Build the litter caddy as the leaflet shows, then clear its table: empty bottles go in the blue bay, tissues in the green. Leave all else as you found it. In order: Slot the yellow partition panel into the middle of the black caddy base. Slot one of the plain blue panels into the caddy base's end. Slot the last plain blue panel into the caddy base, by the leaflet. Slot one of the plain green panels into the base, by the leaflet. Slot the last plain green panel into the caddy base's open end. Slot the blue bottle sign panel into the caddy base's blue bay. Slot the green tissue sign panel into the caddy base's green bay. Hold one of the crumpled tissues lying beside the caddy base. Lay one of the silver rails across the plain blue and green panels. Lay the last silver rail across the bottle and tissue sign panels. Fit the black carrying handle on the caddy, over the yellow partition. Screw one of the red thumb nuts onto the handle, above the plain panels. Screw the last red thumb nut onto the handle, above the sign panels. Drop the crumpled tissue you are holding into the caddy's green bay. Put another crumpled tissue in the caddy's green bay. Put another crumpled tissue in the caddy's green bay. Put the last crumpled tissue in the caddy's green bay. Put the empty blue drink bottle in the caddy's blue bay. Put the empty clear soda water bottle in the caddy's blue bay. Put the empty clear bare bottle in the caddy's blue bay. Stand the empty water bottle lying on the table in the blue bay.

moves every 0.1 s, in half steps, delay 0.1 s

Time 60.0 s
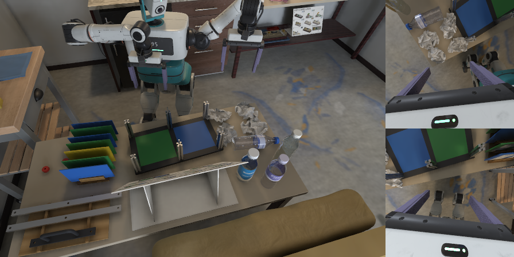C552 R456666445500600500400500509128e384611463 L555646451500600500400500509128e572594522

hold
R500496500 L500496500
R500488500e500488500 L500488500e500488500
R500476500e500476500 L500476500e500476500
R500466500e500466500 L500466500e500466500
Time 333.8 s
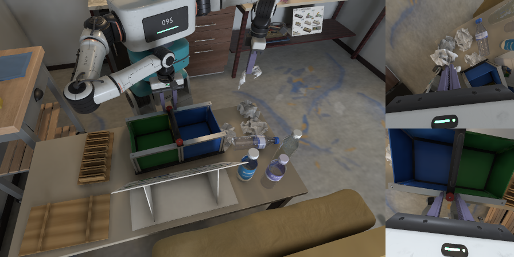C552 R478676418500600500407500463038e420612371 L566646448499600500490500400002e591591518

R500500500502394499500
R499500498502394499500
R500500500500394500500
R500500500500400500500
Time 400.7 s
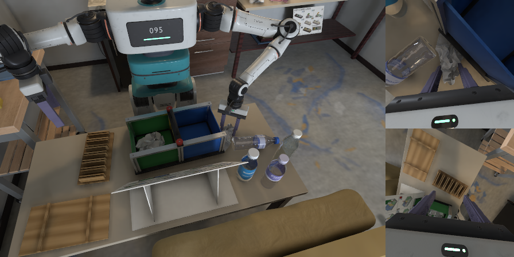C552 R390635373500600500452500588089e339601417 L548711412495599486406500535046e600609466

L500500500500500500490
L500500500500500500490
L500500500500500500490
L500500500500500500490
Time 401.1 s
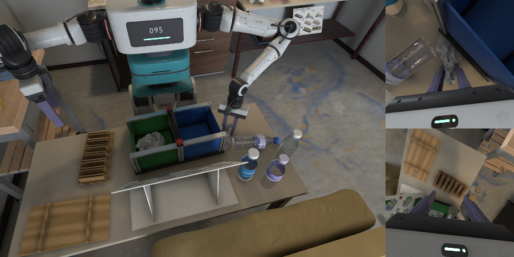C552 R390635373500600500452500588089e339601417 L548711412495599486406500535026e600609466

L500500500500500500490
L500500500500500500490
L500500500500500500492
L500500500500500500494
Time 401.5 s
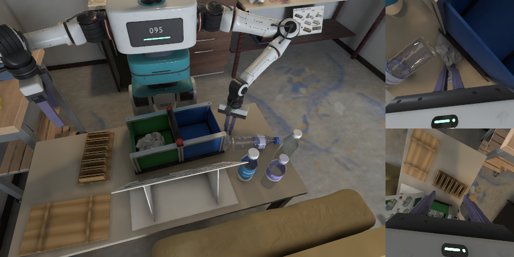C552 R390635373500600500452500588089e339601417 L548711412495599486406500535012e600609466

hold
L500500500500500500495
hold
hold
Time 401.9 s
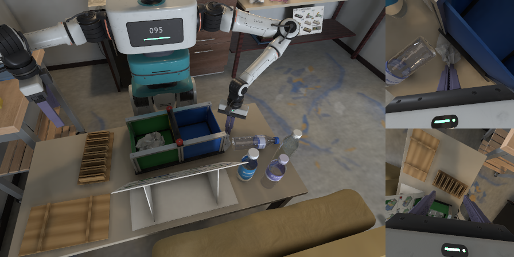C552 R390635373500600500452500588089e339601417 L548711412495599486406500535003e600609466

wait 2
L501500502
L505498502
L509496505
L509494505
L507494506
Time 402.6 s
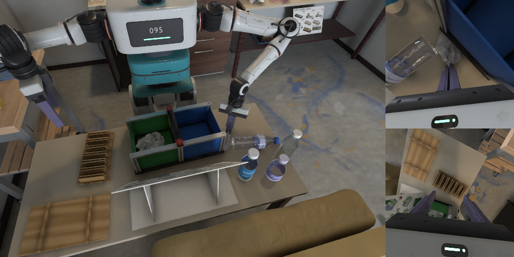C552 R390635373500600500452500588089e339601417 L549711412495599486406500535003e601609467

L507494506
L509496505
L509498505
L509498505
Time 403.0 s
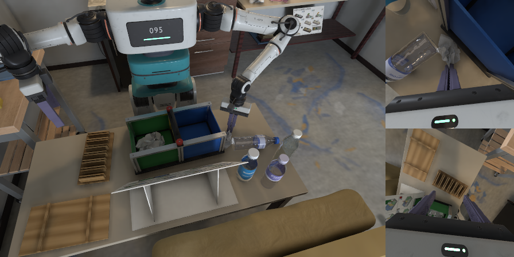C552 R390635373500600500452500588089e339601417 L551709414495599486406500535003e601608470

L509498507
L509498507
L509500505
L509500505
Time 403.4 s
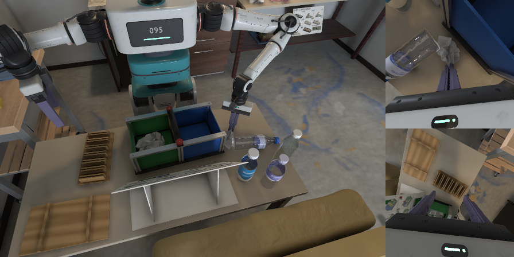C552 R390635373500600500452500588089e339601417 L553709415495599486406500535003e602608473

L509500507
L508500508
L508500508
L509500507
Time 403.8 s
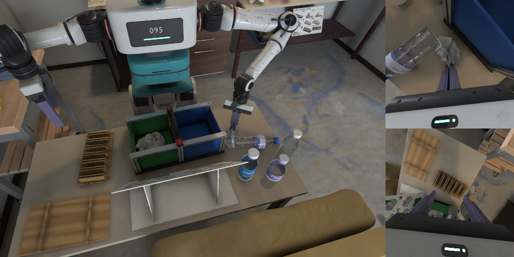C552 R390635373500600500452500588089e339601417 L554709416495599486406500535003e602607475

L509500507
L509500507
L509500507
L507498506
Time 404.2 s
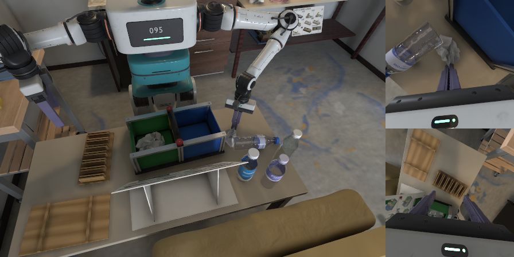C552 R390635373500600500452500588089e339601417 L556709418495599486406500535003e602607478

L507498506
L509500505
L509500507
L509500507
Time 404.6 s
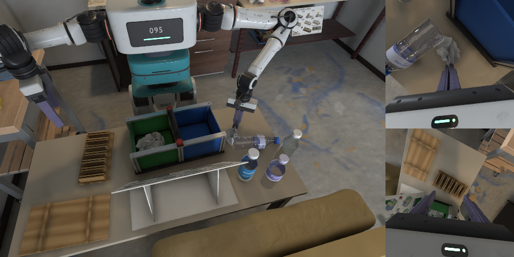C552 R390635373500600500452500588089e339601417 L558709419495599486406500535003e602606480

L509500505
L509500505
L509500507
L509500507
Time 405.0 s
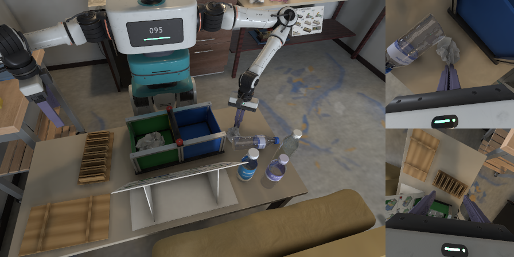C552 R390635373500600500452500588089e339601417 L560709420495599486406500535003e602606483

L509498507
L509498507
L507500506
L507500506
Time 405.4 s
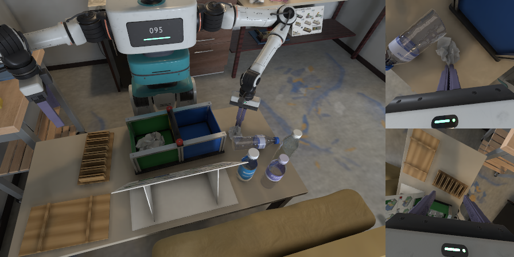C552 R390635373500600500452500588089e339601417 L562708422495599486406500535003e602605486

L509500507
L509500507
L509500507
L509500505
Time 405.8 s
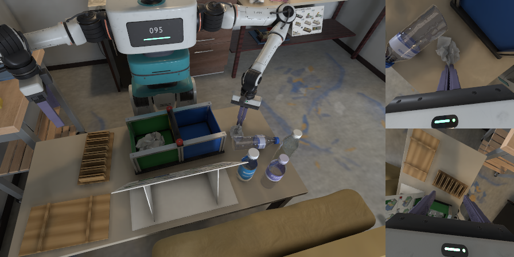C552 R390635373500600500452500588089e339601417 L564709423495599486406500535003e602604488

L509498505
L509498505
L509500505
L506500504
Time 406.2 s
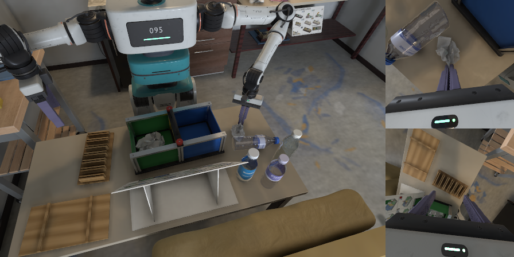C552 R390635373500600500452500588089e339601417 L566708425495599486406500535003e601604491

hold
hold
hold
L500482500
L500458500
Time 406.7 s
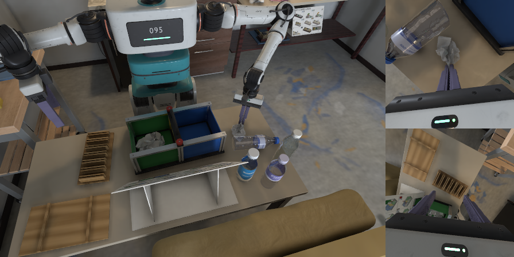C552 R390635373500600500452500588089e339601417 L566708425495599486406500535003e601604492

L501432502
L500416500
L498426501
L497442499
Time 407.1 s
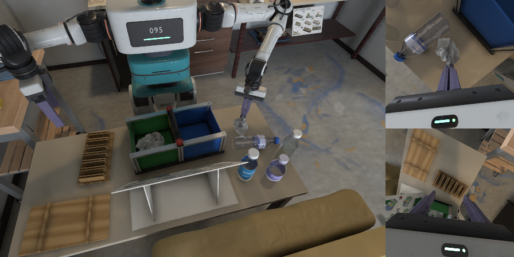C552 R390635373500600500452500588089e339601417 L567695425495599486406500535003e600602499

Re499500498 L497450499e498488510
L497452499
L485442491
L466424480502502499500
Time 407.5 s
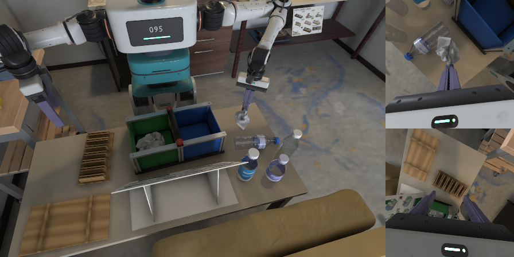C552 R390635373500600500452500588089e339601417 L566682425495599486406500535003e599600502

L443426467504504498500
L425444455504506498500
L413460452504508500500
L406468455504508500500
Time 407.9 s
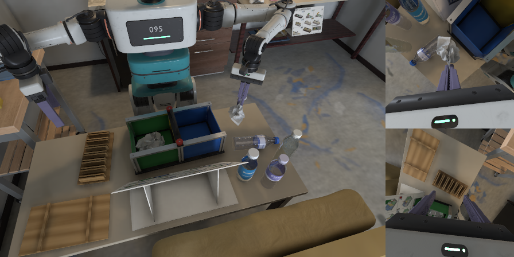C552 R390635373500600500452500588089e339601417 L555668418496599488407501538003e602600487

L403472460502506499500e481546361
L402474462502506499500e465552359
L397474465504508500500e453526359
L398470462504508498500
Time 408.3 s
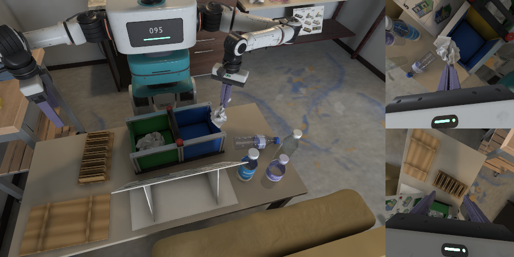C552 R390635373500600500452500588089e339600418 L534661409496599491410500543003e598606456

L399472466504508498500
L399474466502508499500
L399474466502508499500e418466406
Re500502500 L401472465502508499500e415452420
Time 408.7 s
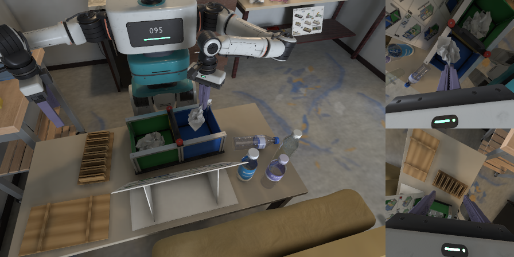C552 R390635373500600500452500588089e339600418 L514655402497600494412500547003e583605428

L401472465502508499500e413462432
L401472465503506501500
L401480465504506498500
L399490466502508499500
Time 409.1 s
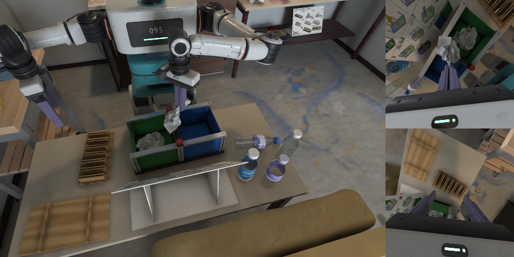C552 R390635373500600500452500588089e339600418 L490649393499600497415500552003e562596412

L406516467502508499500
L421546470502506499500
L443574478500504500500
L466594486
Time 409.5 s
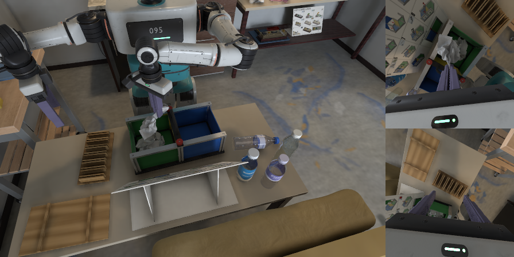C552 R390635373500600500452500588089e339600418 L470652386501600500418500557003e541596404

L484598493499502503500
L495590498
L500582500
L500578500
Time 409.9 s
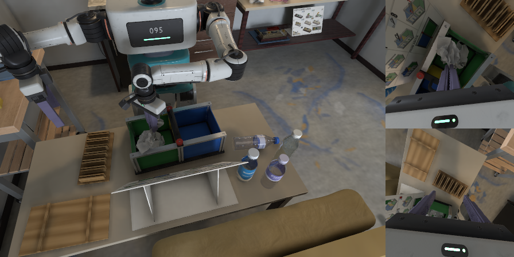C552 R390635373500600500452500588089e339600418 L465672384500600500418500558003e537607403

L500576500
L500574500
L500562500
L500546500
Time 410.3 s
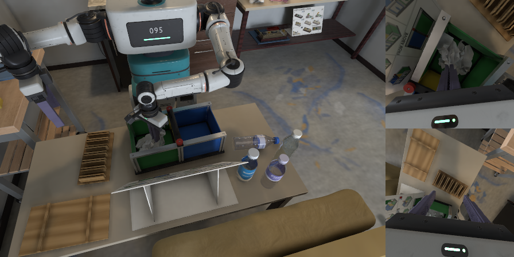C552 R390635373500600500452500588089e339600418 L465689384500600500418500558003e537615404

L500526500
hold
hold
L500500500
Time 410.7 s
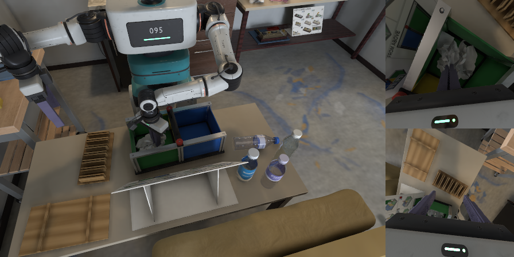C552 R390635373500600500452500588089e339600418 L465696384500600500418500558003e536618405

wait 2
L500500500500502500540
L500500500500502500540
L500500500500500500540
L500498500500500500540
hold
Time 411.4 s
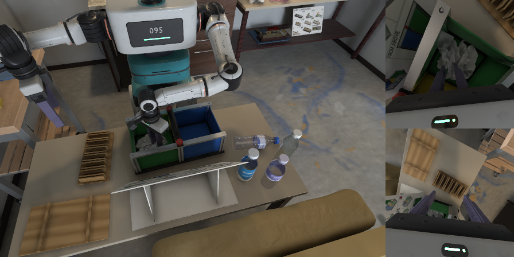C552 R390635373500600500452500588089e339600418 L465696384500600500419500558037e536618405

L500500500
hold
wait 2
L500496500
L500482500
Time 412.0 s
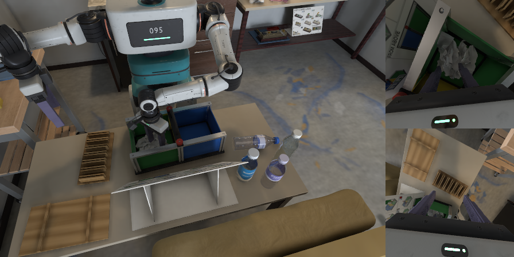C552 R390635373500600500452500588089e339600418 L465696384500600500419500558055e537618405

L500462500
L500438500
L502416499
L506404498500498500500
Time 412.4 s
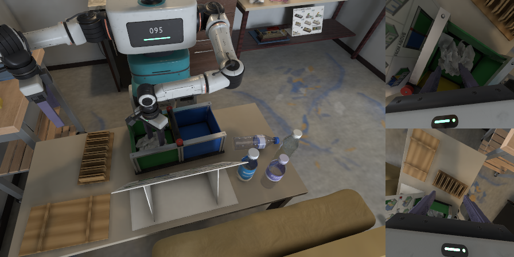C552 R390635373500600500452500588089e339600418 L465687384500600500419500558055e537614404

L512400497500496500515
L527404491500494500500
L546412485502490499500
L567430479502484499500
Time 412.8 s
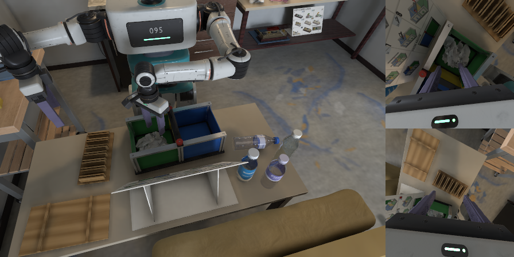C552 R390635373500600500452500588089e339600418 L468666383499600499417500556055e541603404

L582448473500480500500
L591470469500478500500
L597488468501476497500
L599500468501476497500
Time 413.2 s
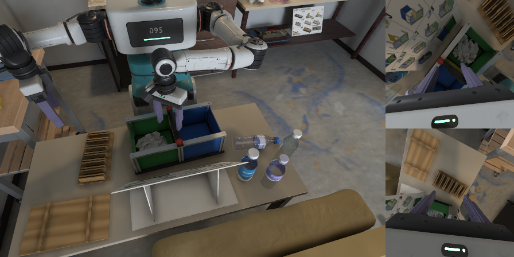C552 R390635373500600500452500588089e339600418 L485654378499600499410500544070e554597408

L600502465500476500500
L600502465500476500500
L599502468500476500500
L599504468499476498500
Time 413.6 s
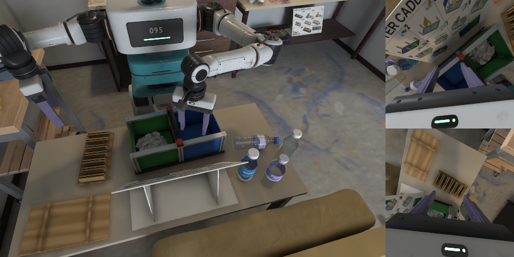C552 R390635373500600500452500588089e339600418 L507654371499600500403499526070e567598415

L599502468499476498500
L599502468499476498500
L601502467500476500500
L601502467500476500500
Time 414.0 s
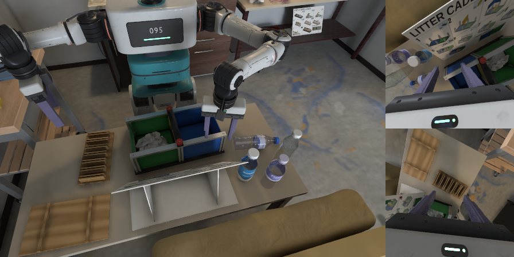C552 R390635373500600500452500588089e339600418 L529654364500600500400500508070e576599422

L597502467499478498500
L587502470499480498500
L576500475499482498500
L555500482499486498500
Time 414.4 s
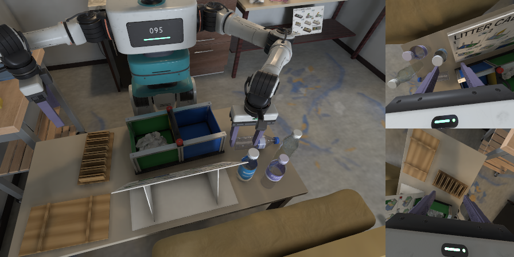C552 R390635373500600500452500588089e339600418 L548655357499600500400499493070e580599425

L534500488499492498500
L515500494499496498500
hold
hold
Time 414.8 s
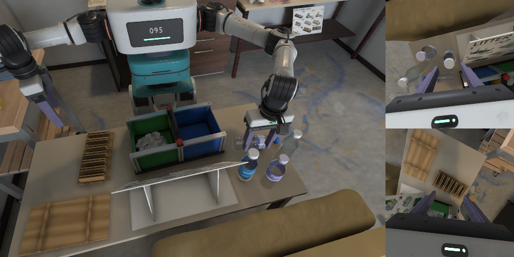C552 R390635373500600500452500588089e339600418 L559655354500600500401500483070e580599425

L499518498
L502538499
L502548499
L502546499
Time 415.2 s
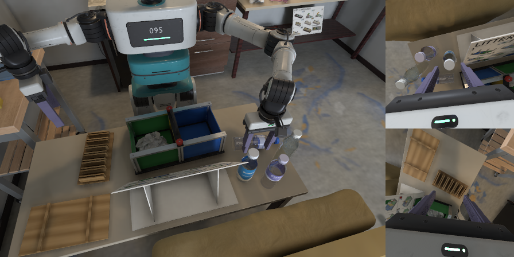C552 R390635373500600500452500588089e339600418 L559659354500600500401500483070e580600425

L500540500
L501532502501500502464
L500520500
hold
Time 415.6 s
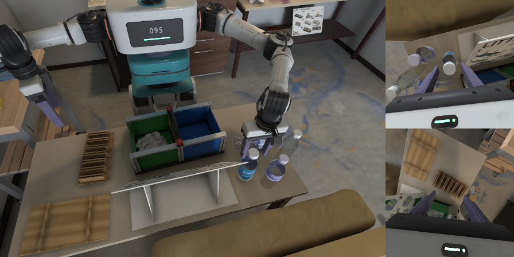C552 R390635373500600500452500588089e339600418 L559668354500600500401500483070e580604426

L500502500
hold
hold
hold
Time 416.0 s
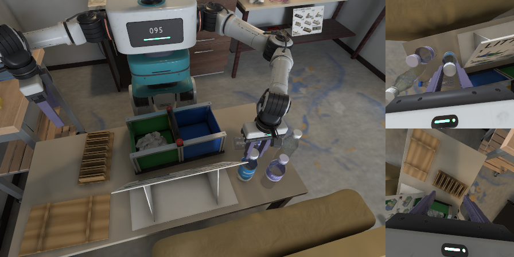C552 R390635373500600500452500588089e339600418 L559669354500600500401500483039e580605426

L500500500499500498494
hold
L500500500500500500500
hold
L500498500
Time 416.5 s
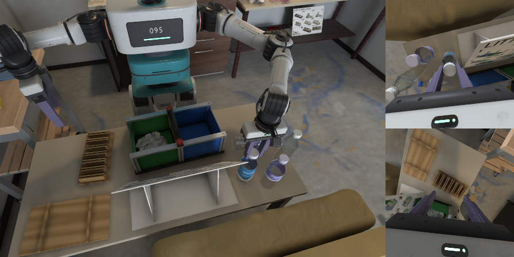C552 R390635373500600500452500588089e339600418 L559669354500600500401500483039e580605426

L500482500
L500462500
L500436500
L498416501
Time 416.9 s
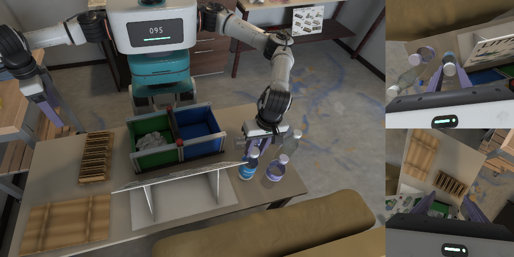C552 R390635373500600500452500588089e339600418 L559665354500600500401500484039e580603426

L493402505500502500500
L486400512500506500500
L471404525500510500500
L459414536500514500500e499442509
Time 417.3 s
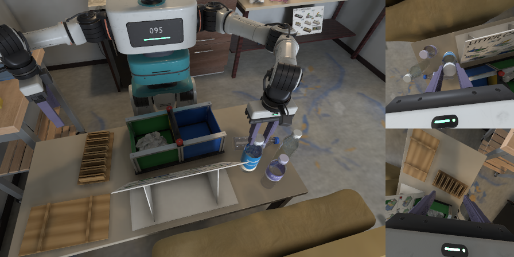C552 R390635373500600500452500588089e339600418 L558644355500600499401500485039e579594425

L444434549502520499500e507440523
L433454562502524499500e508458520
L426476567503526501500e509480516
L422490569503528501500e506482515
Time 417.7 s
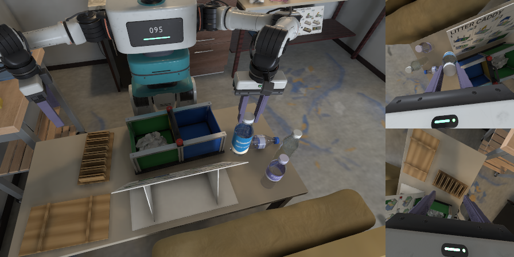C552 R390635373500600500452500588089e339600418 L546629365501600499400501500039e581583429

L421496570501528502500e503478512
L419498570501528502500e498482505
L421498571503528501500e492488497
L421498570503528501500e487490490
